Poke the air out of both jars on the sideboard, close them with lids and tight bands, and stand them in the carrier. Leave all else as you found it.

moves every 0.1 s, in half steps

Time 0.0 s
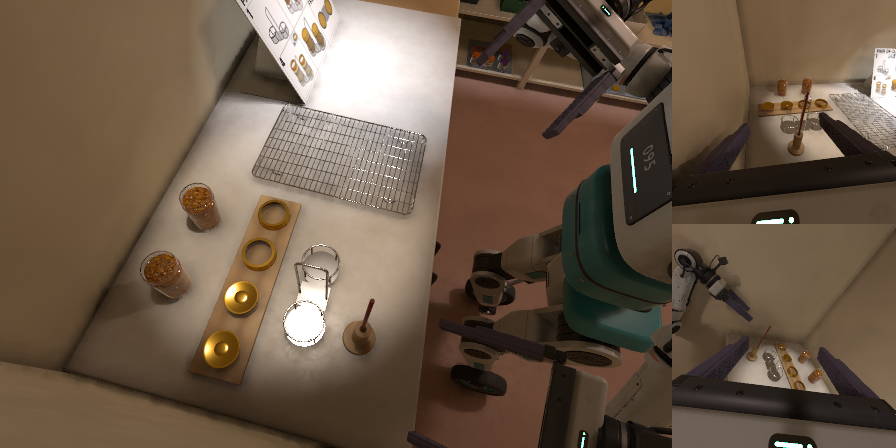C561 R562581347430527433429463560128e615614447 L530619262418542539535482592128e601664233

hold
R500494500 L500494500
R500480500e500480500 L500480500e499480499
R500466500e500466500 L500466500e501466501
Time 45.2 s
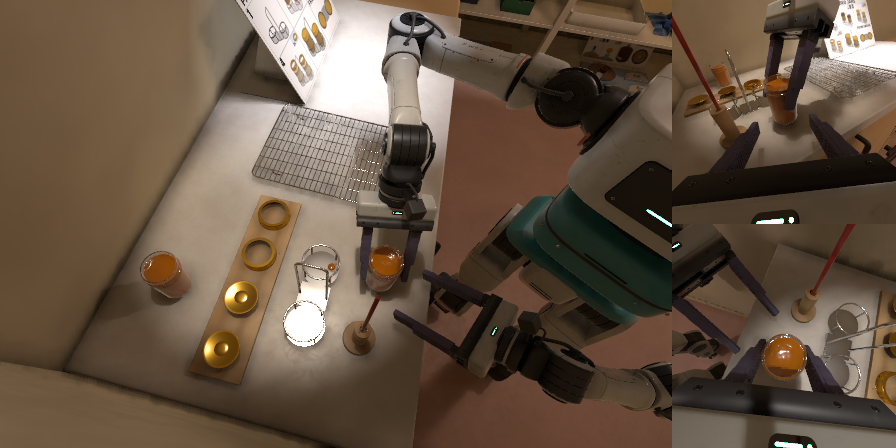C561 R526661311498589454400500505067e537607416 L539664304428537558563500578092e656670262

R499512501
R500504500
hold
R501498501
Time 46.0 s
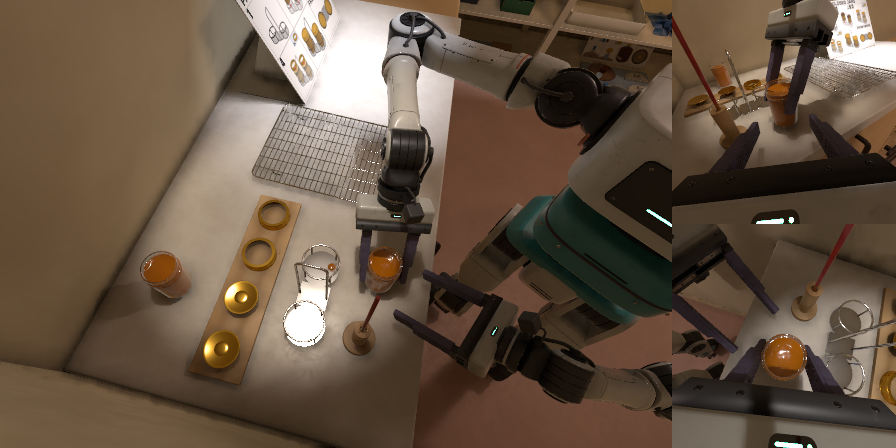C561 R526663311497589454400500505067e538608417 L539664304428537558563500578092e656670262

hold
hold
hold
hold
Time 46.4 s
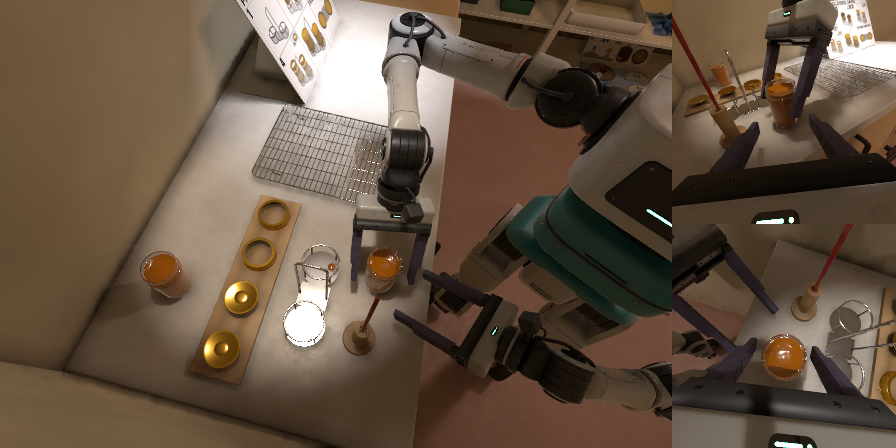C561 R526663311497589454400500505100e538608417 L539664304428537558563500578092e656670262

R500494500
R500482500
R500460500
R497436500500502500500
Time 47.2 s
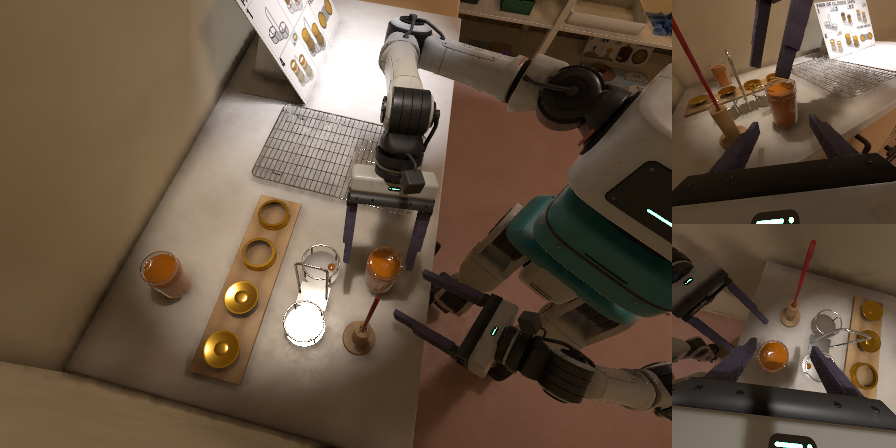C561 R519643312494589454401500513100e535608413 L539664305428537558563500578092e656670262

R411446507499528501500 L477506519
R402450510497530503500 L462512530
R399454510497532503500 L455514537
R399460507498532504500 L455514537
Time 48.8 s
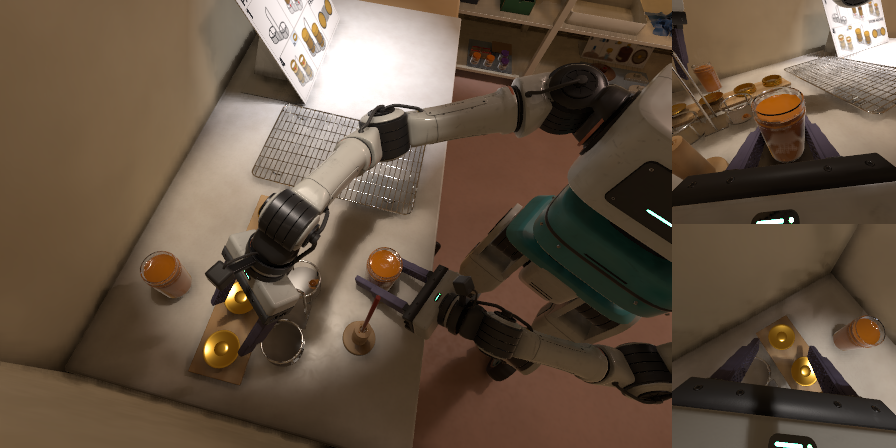C561 R457653284458586471444500583090e524620363 L520670320428538558563500578061e640664269

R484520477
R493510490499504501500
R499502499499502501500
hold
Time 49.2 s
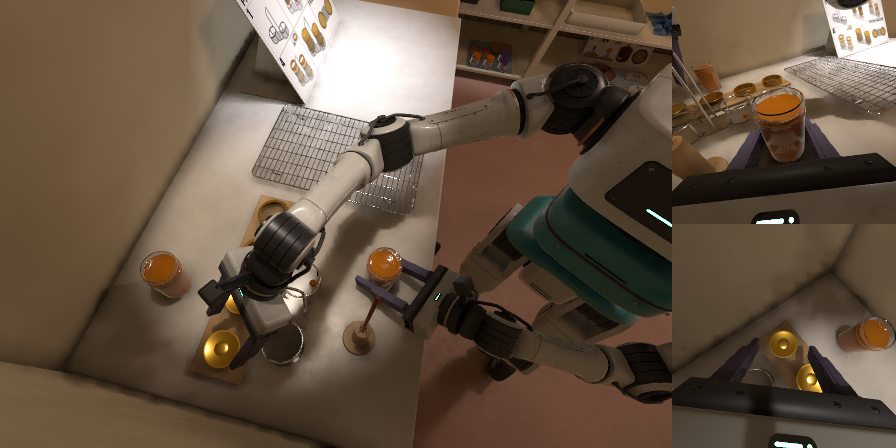C561 R455656281456585473448500585090e524620359 L520670320428538558563500578061e640663269

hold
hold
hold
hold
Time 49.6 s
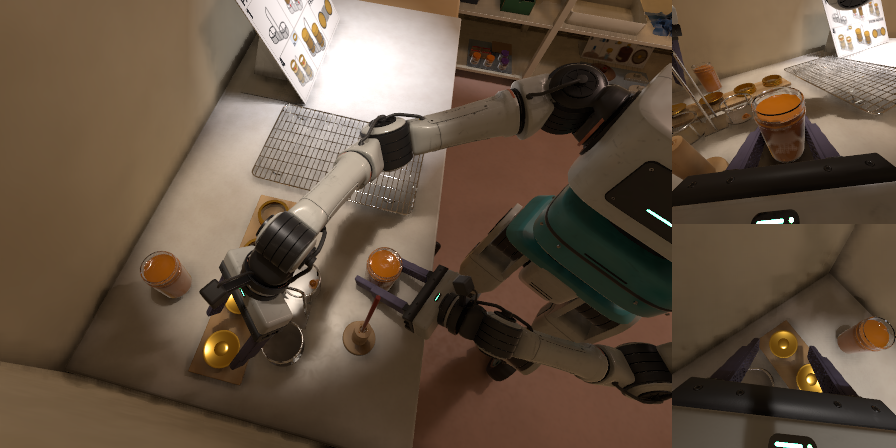C561 R455656281455585473448500585090e524620360 L520670320428538558563500578061e640663269

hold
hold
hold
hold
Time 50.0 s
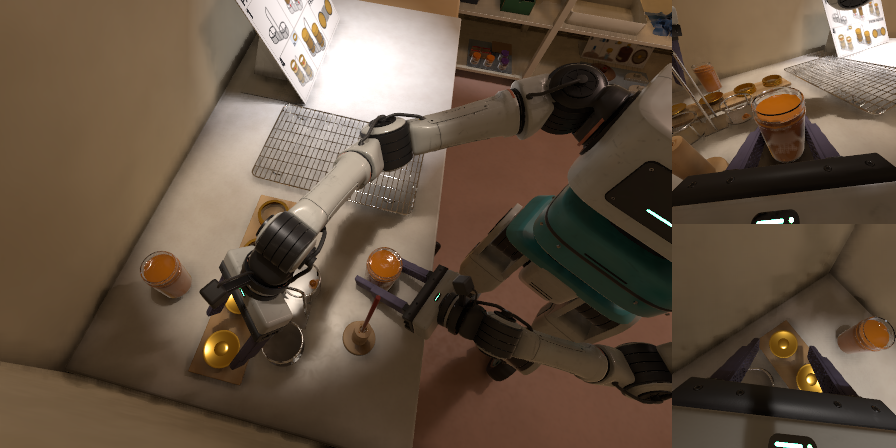C561 R455656281455585473448500585090e524620360 L520670320428538558563500578061e640663269

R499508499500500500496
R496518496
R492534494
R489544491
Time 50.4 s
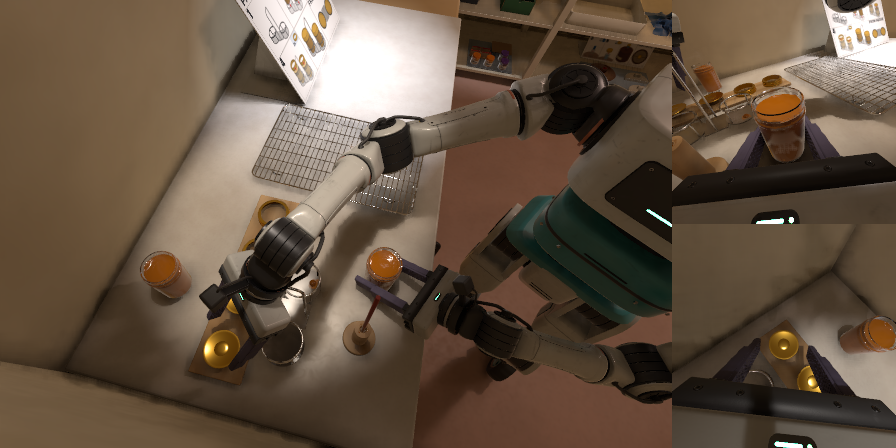C561 R454660280455585473448500585086e525621359 L520670320428538558563500578061e640663269

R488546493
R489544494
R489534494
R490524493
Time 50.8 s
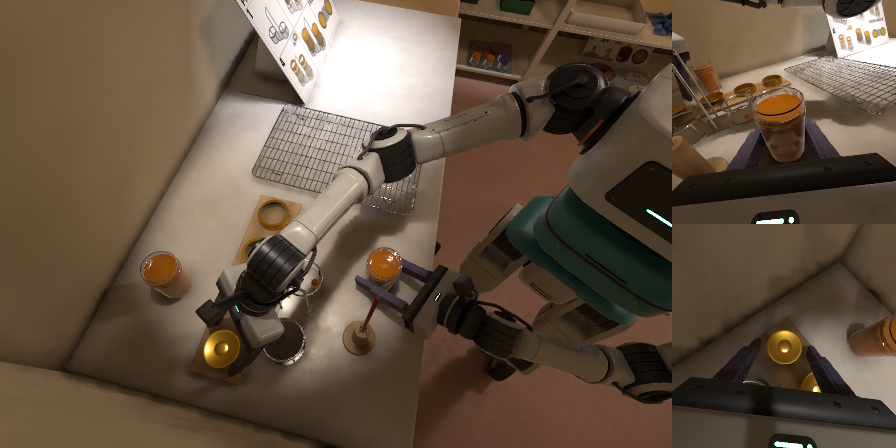C561 R451669279457586474448500585086e526623355 L520670320428538558563500578061e640663269

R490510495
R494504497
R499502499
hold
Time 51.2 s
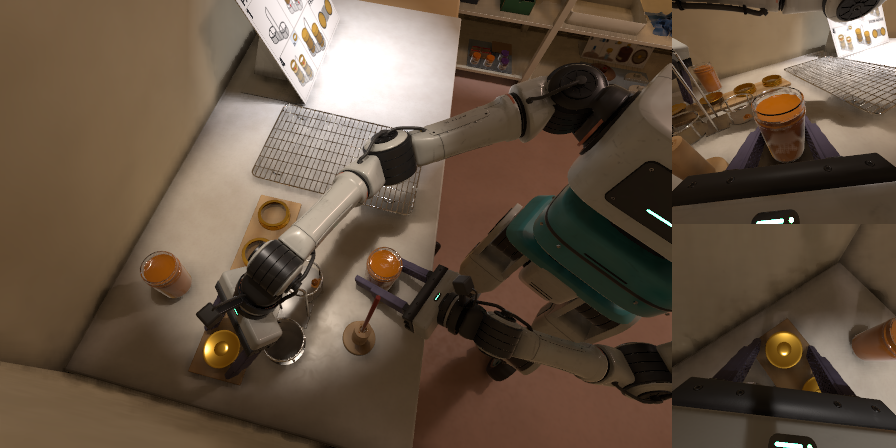C561 R450671278455585473448500585086e526624355 L520670320428538558563500578061e640663269

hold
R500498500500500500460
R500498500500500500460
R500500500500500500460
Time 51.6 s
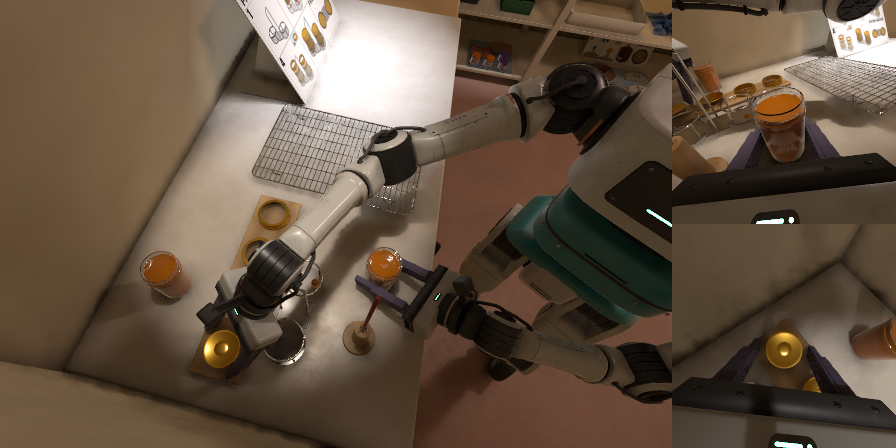C561 R450671278455585473448500585086e526624355 L520670320428538558563500578061e640663269

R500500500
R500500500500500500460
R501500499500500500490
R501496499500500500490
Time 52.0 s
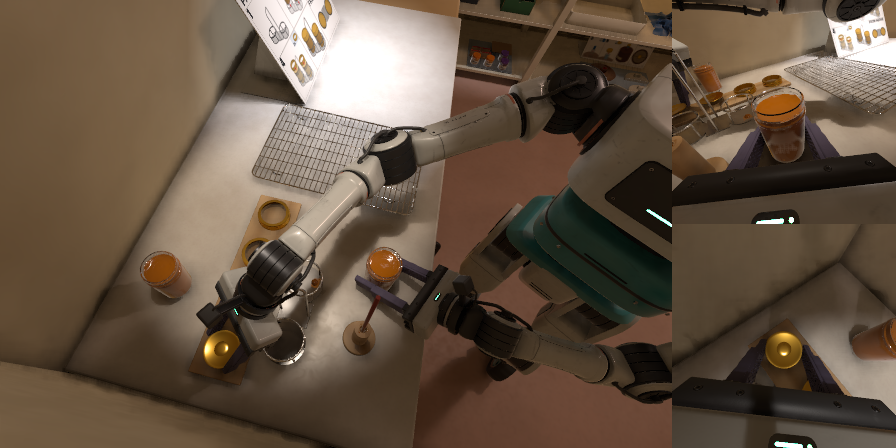C561 R450671278455585473448500585065e526624355 L520670320428538558563500578061e640663269

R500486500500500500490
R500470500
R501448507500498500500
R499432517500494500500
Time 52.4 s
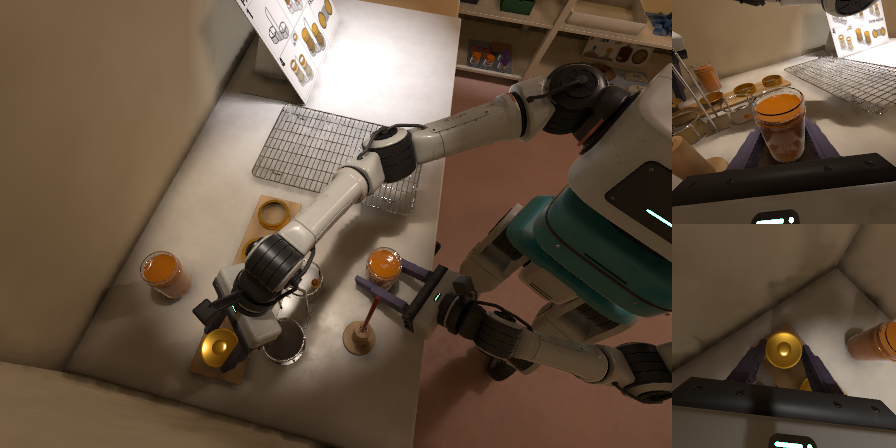C561 R450664278455585472447500585065e525621356 L520670320428538558563500578061e640663269

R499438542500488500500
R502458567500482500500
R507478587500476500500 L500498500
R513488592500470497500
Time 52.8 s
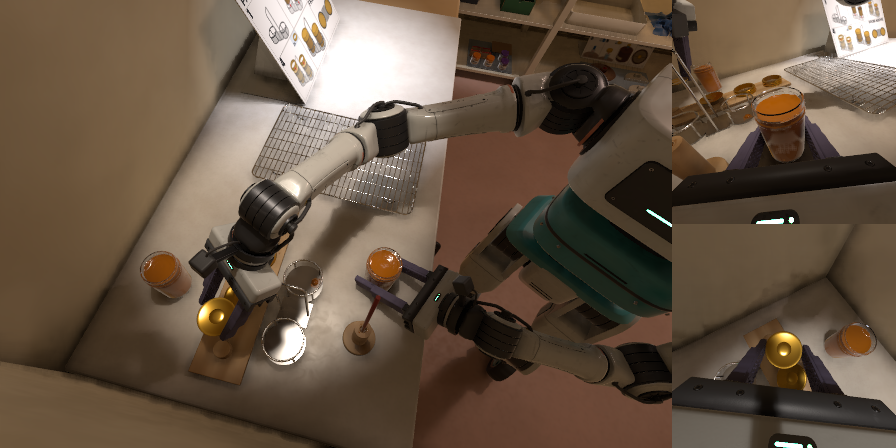C561 R450654292459585467437499578065e523619370 L520670320428538558563500578061e640663269

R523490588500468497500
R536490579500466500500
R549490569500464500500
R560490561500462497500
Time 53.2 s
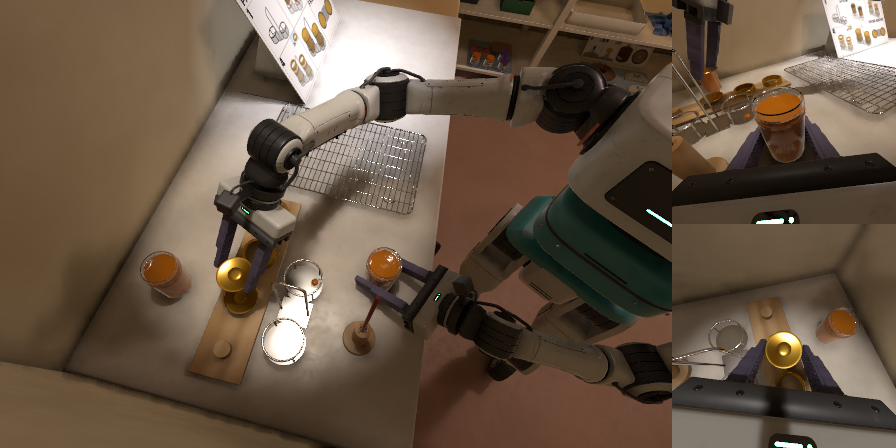C561 R458652309468585458420499560065e526618391 L520670320428538558563500578061e640663269

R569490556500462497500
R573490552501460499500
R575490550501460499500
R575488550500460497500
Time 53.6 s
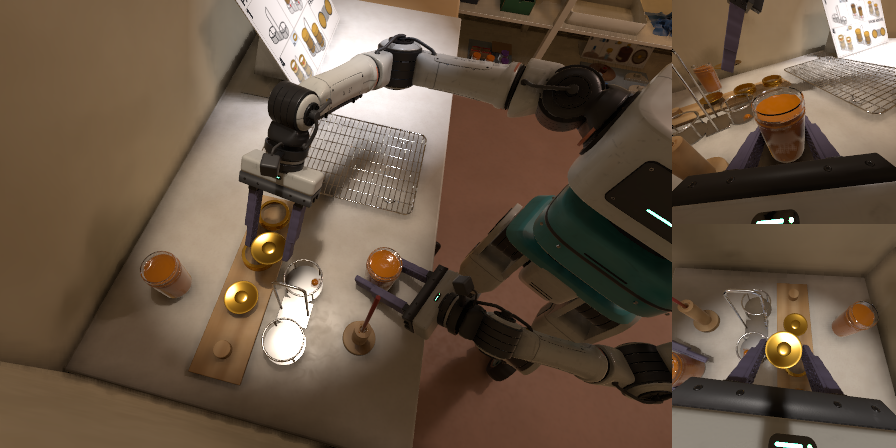C561 R473649321481585451406499534065e533612409 L520670320428538558563500578061e640663269

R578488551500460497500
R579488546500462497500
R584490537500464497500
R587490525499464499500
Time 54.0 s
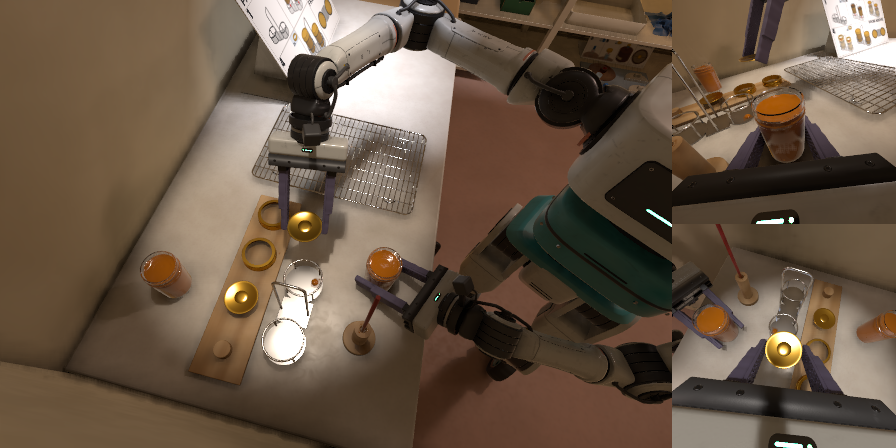C561 R490647331496585448400499507065e542598422 L520670320428538558563500578061e640663269

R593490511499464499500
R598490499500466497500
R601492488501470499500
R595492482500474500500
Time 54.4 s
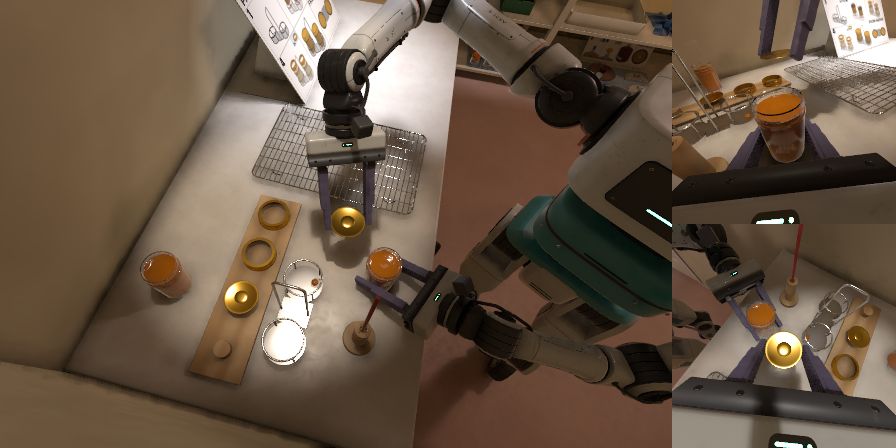C561 R511645331509585449402500482065e548588427 L520670320428538558563500578061e640663269

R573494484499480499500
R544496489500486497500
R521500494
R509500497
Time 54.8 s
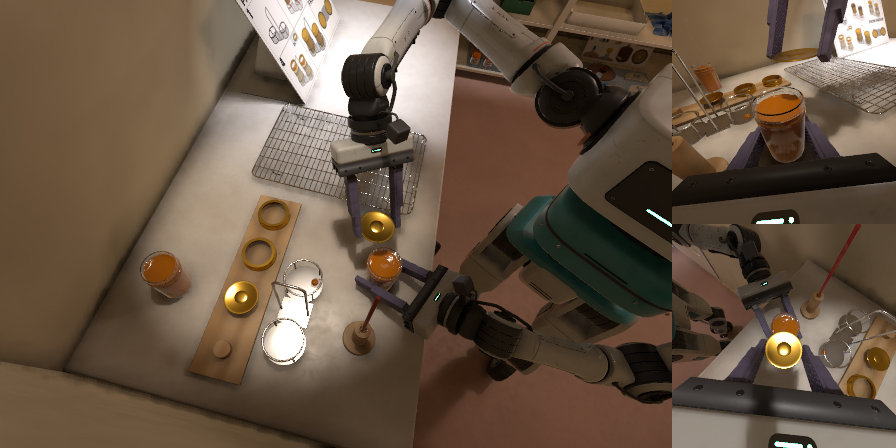C561 R522644328515585450404500471065e549587427 L520670320428538558563500578061e640663269

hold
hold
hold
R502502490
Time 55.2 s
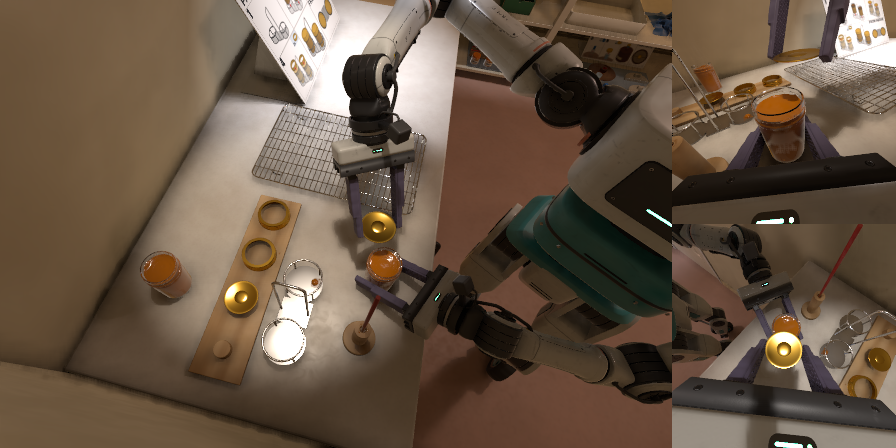C561 R522644328515585450404500471065e549587427 L520670320428538558563500578061e640663269

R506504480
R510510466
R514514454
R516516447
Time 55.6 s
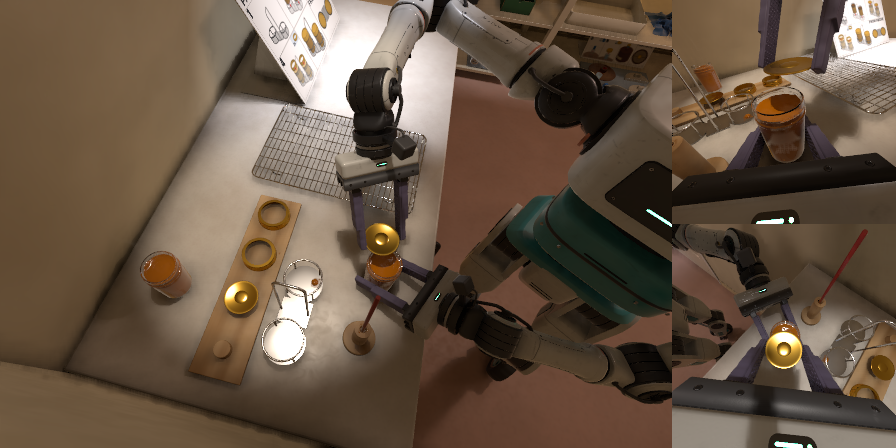C561 R524646321515585450404500471065e544594424 L520670320428538558563500578061e640663269

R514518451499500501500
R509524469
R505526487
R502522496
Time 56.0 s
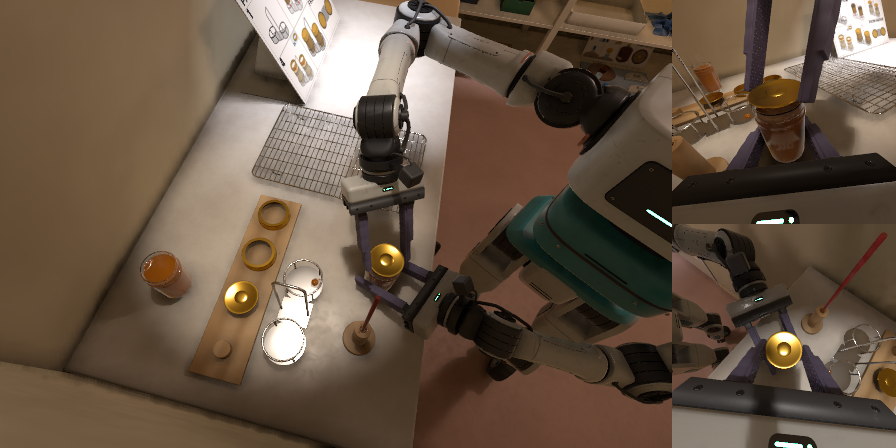C561 R526651314515585450404500471065e539603419 L520670320428538558563500578061e640663269

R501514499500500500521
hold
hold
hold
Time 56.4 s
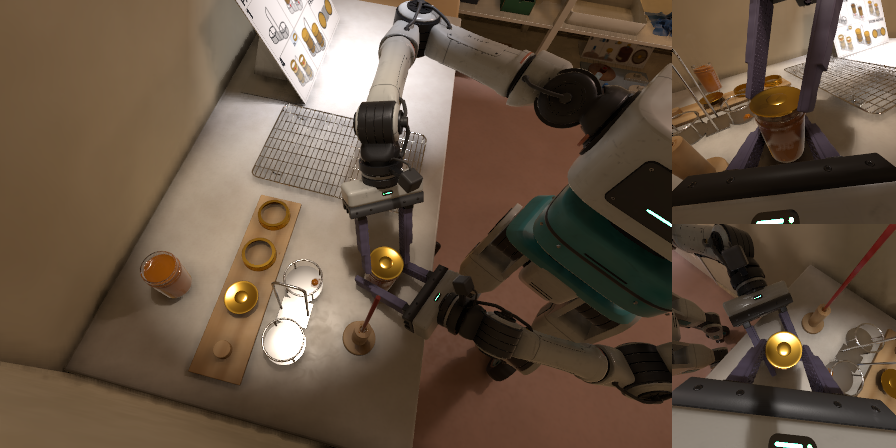C561 R526653314515585450404500471066e539603419 L520670320428538558563500578061e640663269

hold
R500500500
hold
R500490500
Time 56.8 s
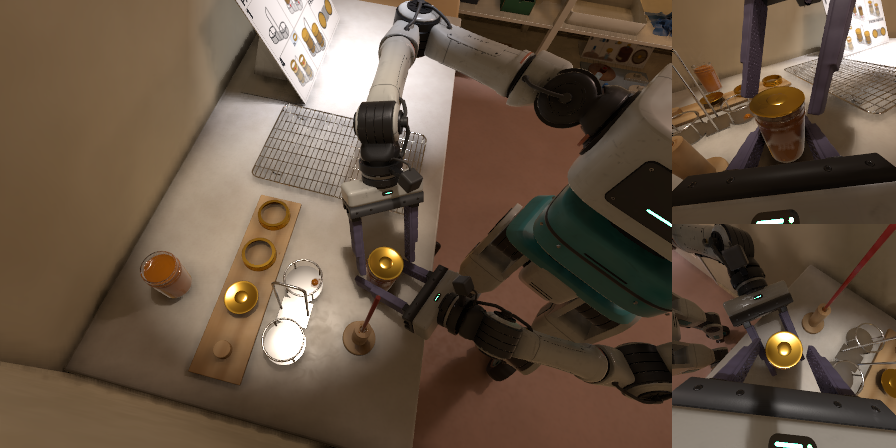C561 R526653314515585450404500471086e539603419 L520670320428538558563500578061e640663269

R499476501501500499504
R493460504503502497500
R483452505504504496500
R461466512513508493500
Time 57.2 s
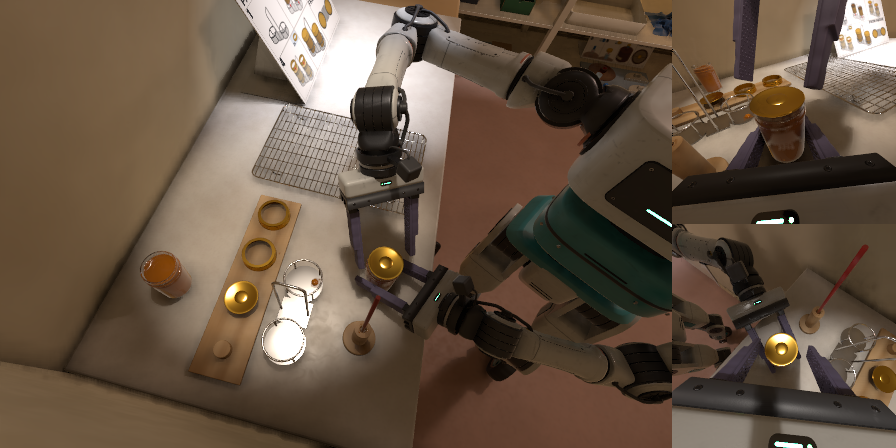C561 R524645315515586451404502473090e538606417 L520670320428538558563500578061e640663269

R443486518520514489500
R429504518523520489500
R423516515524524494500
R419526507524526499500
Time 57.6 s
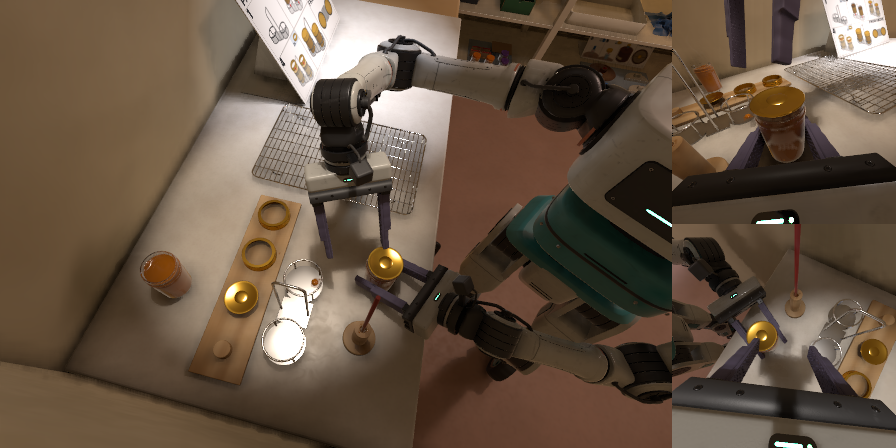C561 R510645318516591463402512487090e531614404 L520670320428538558563500578061e640663269

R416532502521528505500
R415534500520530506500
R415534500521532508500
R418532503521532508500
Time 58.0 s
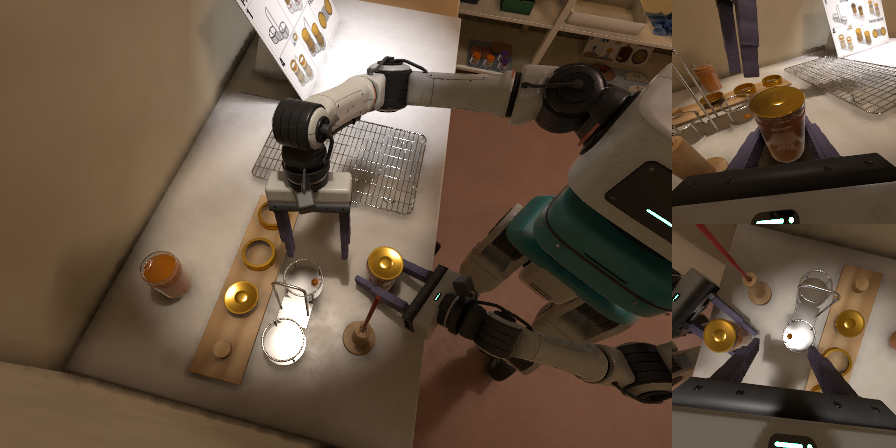C561 R492651318507597475401510511090e526617392 L520670320428538558563500578061e640663269

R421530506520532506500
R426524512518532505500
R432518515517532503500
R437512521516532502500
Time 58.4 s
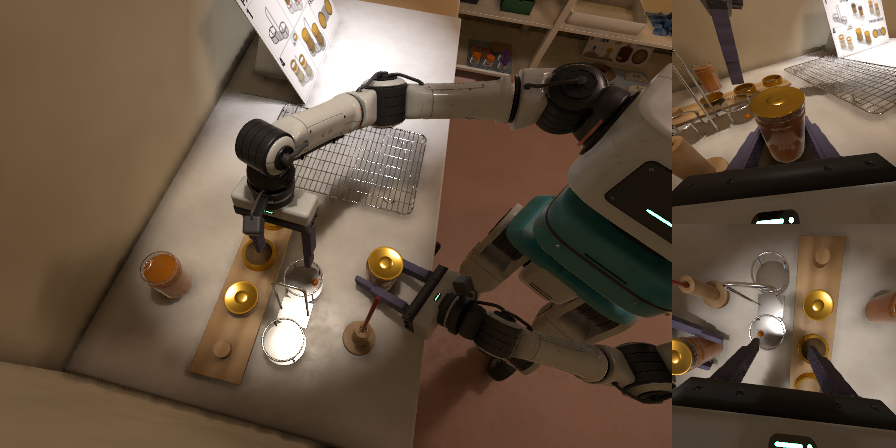C561 R476657320501599487406506535090e523615381 L520670320428538558563500578061e640663269

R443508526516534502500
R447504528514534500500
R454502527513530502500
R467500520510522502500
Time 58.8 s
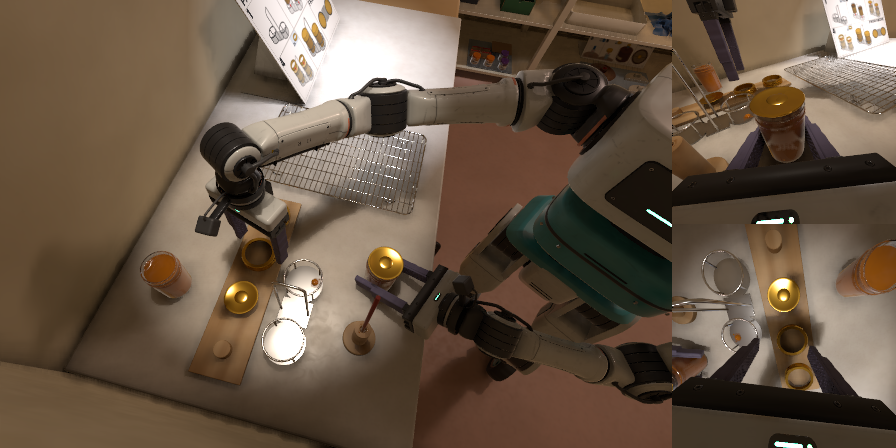C561 R465658326501600497417502556090e522611372 L520670320428538558563500578061e640663269

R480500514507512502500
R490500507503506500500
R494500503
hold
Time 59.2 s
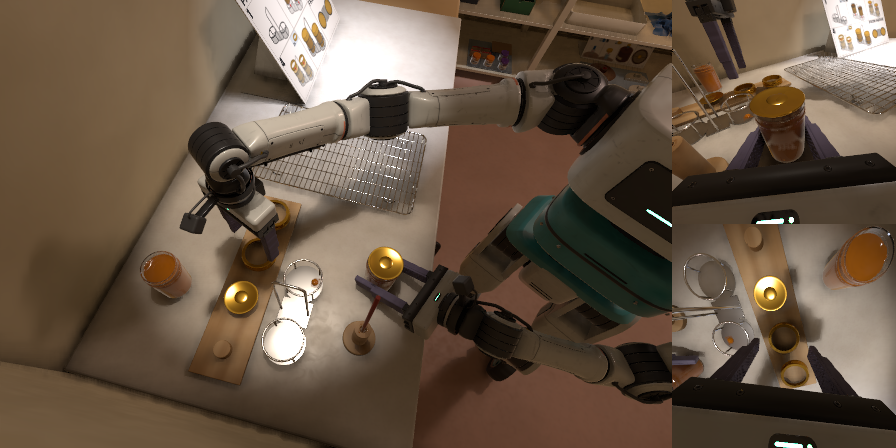C561 R462658328501600500421501561090e522609369 L520670320428538558563500578061e640663269

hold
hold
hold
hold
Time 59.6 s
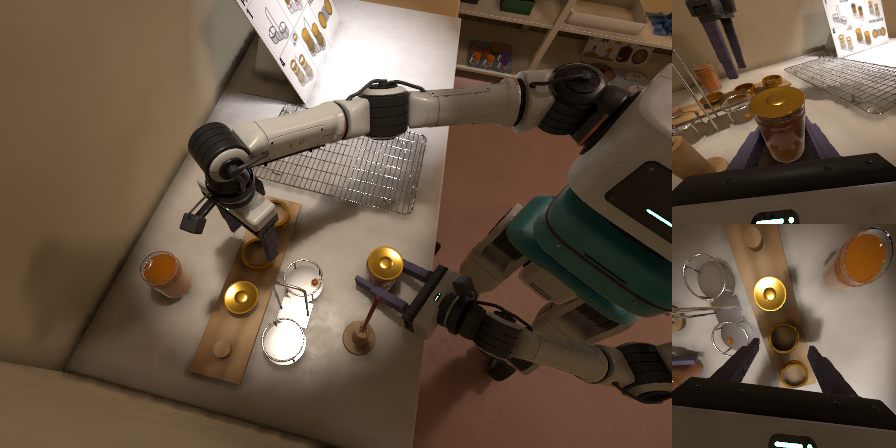C561 R462658328501600500421500561090e522609369 L520670320428538558563500578061e640663269

Re500484511
Re498474516
Re500476514
Re500476514
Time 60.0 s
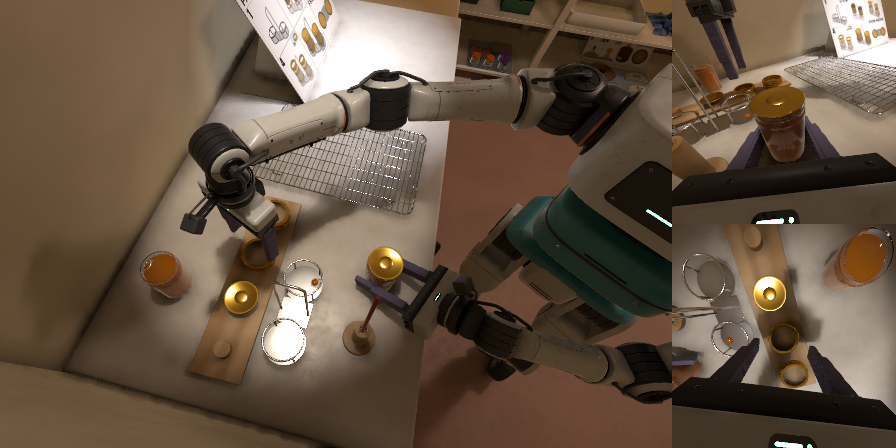C561 R462658328500600500421500561090e521605371 L520670320428538558563500578061e640664269

Re500472511
Re500466514
Re500470511
Re503470509
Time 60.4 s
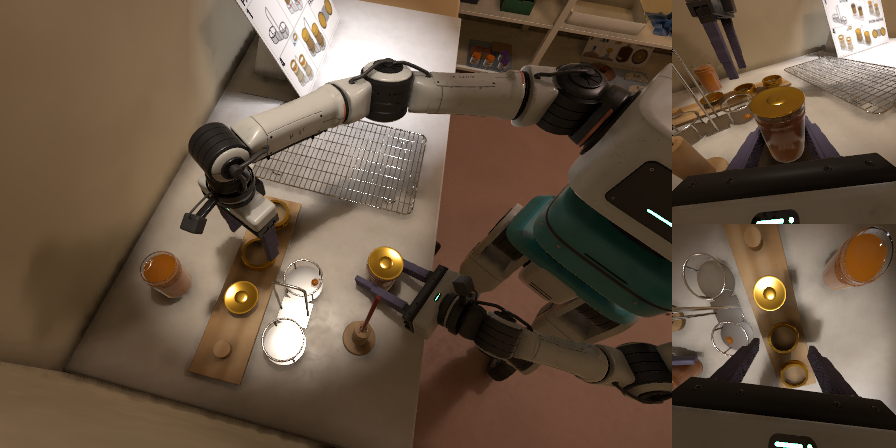C561 R462658328500600500421500561090e521601372 L520670320428538558563500578061e640663269

Re503466509
Re501462510
Re504436507
Re504422504
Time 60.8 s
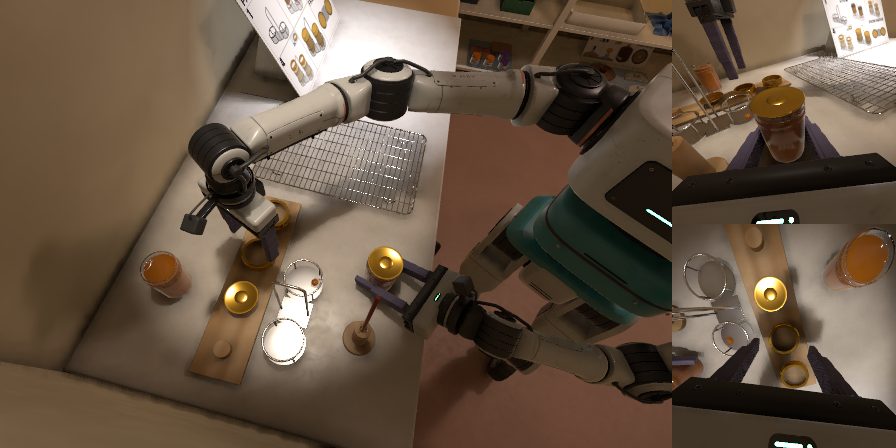C561 R462658327500600500420500561090e521599372 L520670320428538558563500578061e640663269

Re507432504
Re506454500
Re506468497
Re504478496
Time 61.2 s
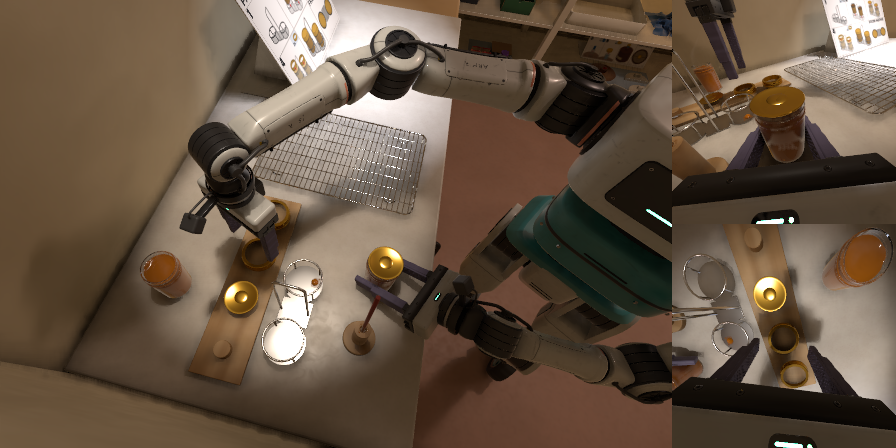C561 R462658327500600500421500561090e522588372 L520670320428538558563500578061e640663269

hold
hold
hold
R501508501500500500496
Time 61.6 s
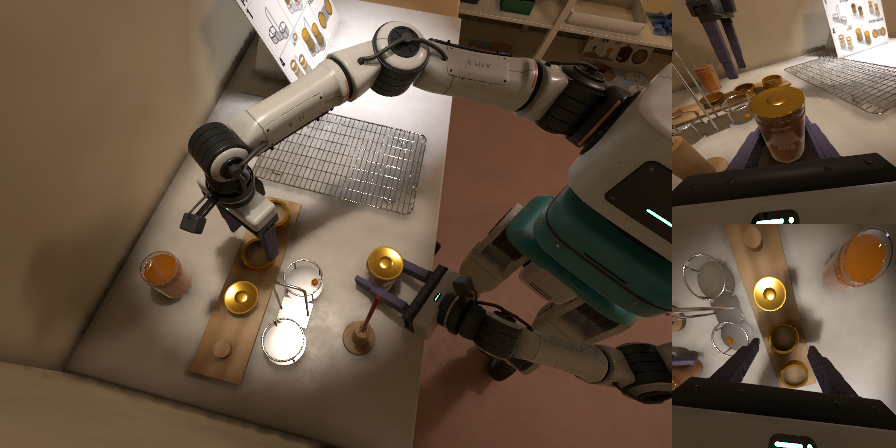C561 R462658328500600500421500561090e522586372 L520670320428538558563500578061e640663269

R500518500
R501534499e499508499
R502546496e499510496
R500546497
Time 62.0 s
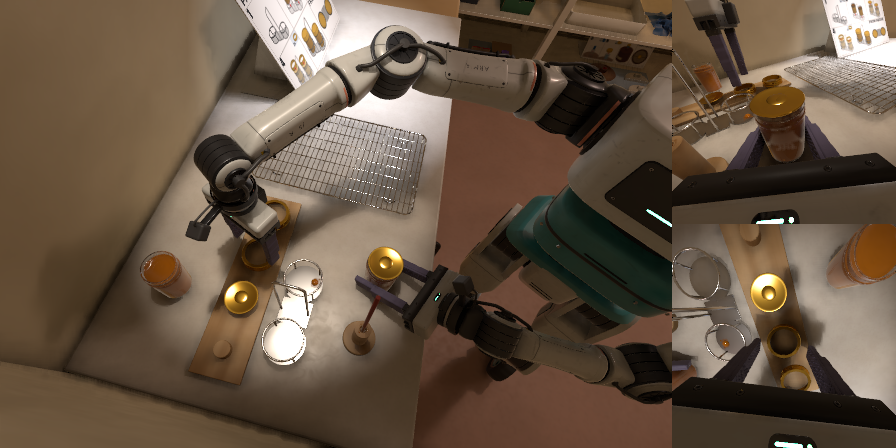C561 R462664327500600500421500561086e522588371 L520670320428538558563500578061e640663269

R501538499
R500530500
R500524500
R500516500
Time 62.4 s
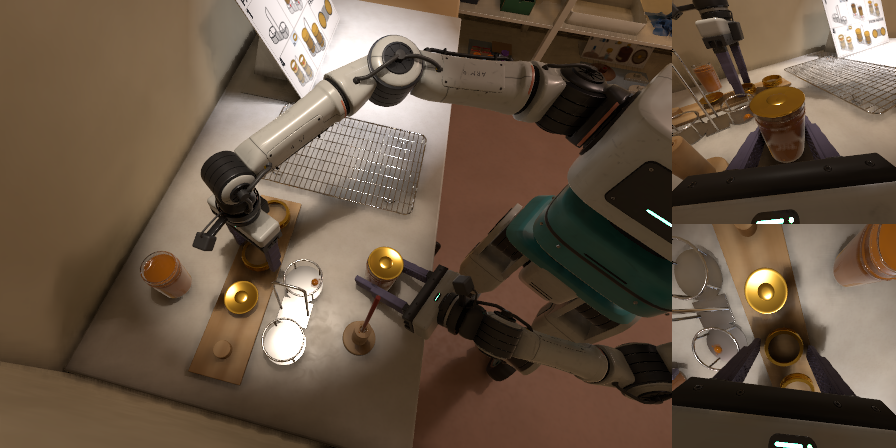C561 R462672327500600500421500561086e522591371 L520670320428538558563500578061e640663269

R500510500
R500504500
hold
R500500500501500501460
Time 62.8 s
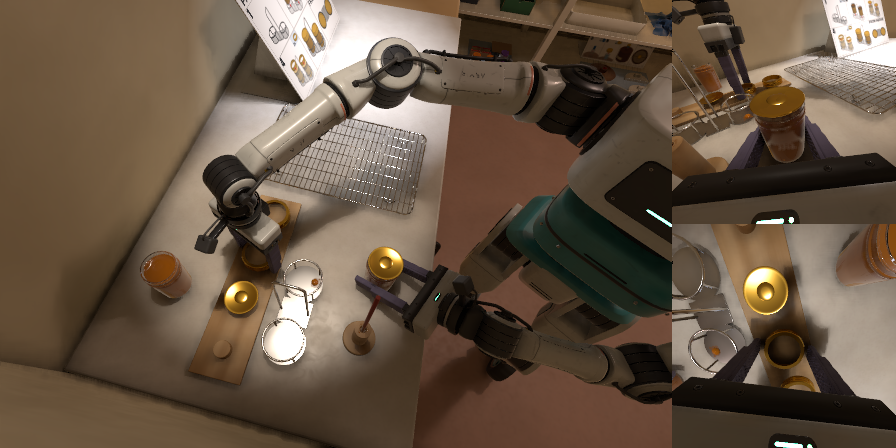C561 R462673327500600500421500561086e522592371 L520670320428538558563500578061e640663269

R500500500501500501460
R500498500500500500460
hold
R500500500500500500460
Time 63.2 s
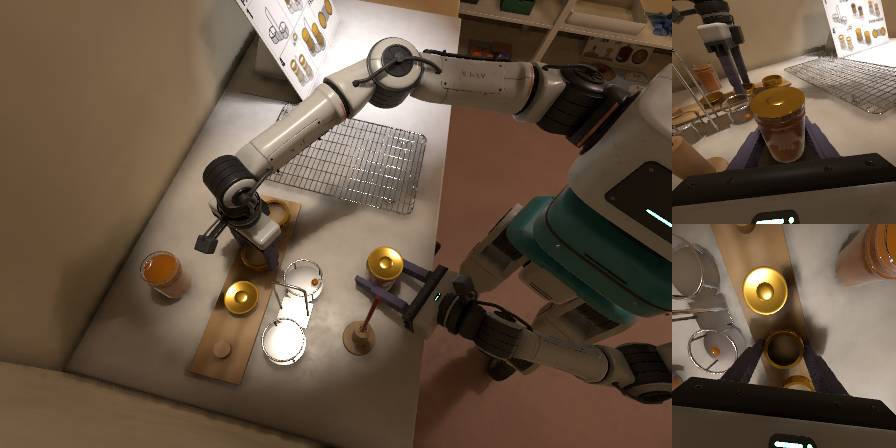C561 R462673327500600500421500561073e522592371 L520670320428538558563500578061e640663269

R500500500500500500490
R500498500500500500490
R503486500500500500490
R503470500
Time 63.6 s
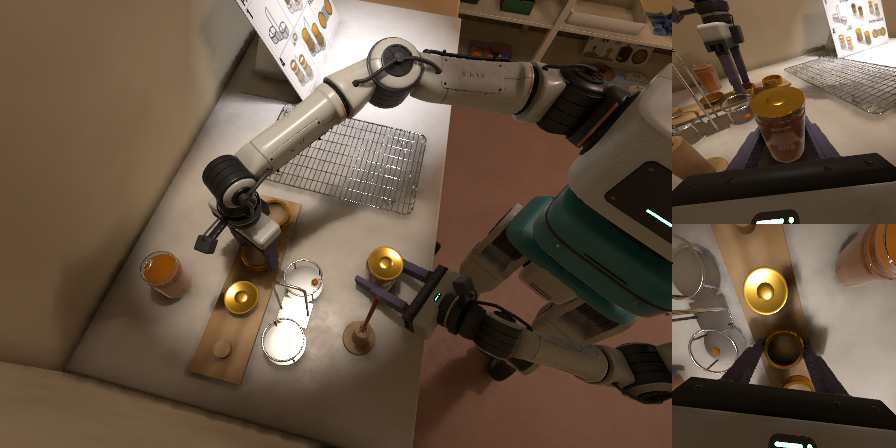C561 R462672327500600500421500561073e522591371 L520670320428538558563500578061e640663269

R503446500
R510428499500496500500
R526430495500488500500
R546442493500482500500
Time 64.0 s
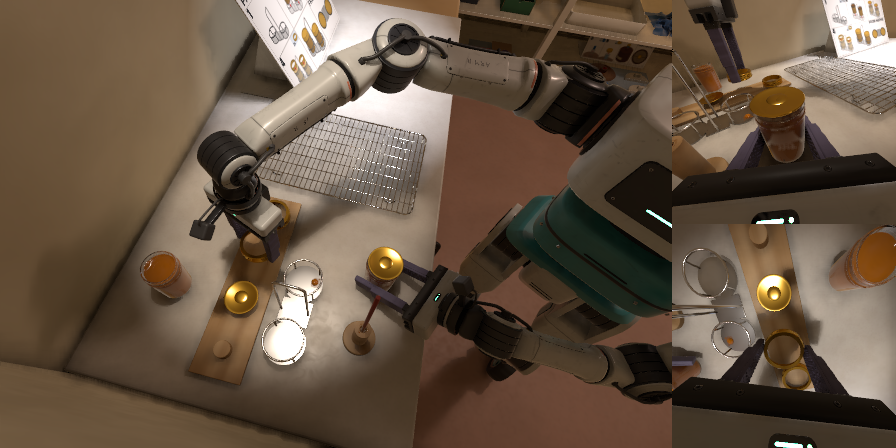C561 R465659326499600500419499558073e523585374 L520670320428538558563500578061e640663269

R565460488500474497500
R580474486500466497500
R585480483501464499500
R588482483501462499500
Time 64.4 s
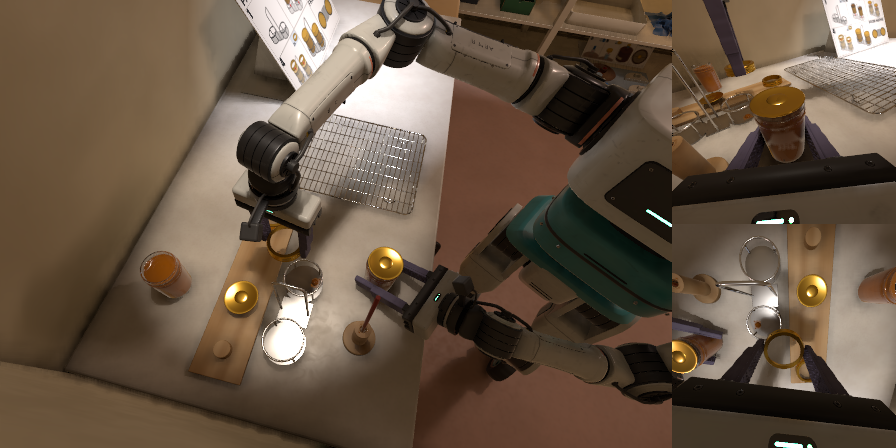C561 R481652323499600500407499538073e525581384 L520670320428538558563500578061e640663269

R588484483500462497500e510488529
R588484483500462497500e510488526
R590482484500462497500e508492520
R590482482500462497500e507490513
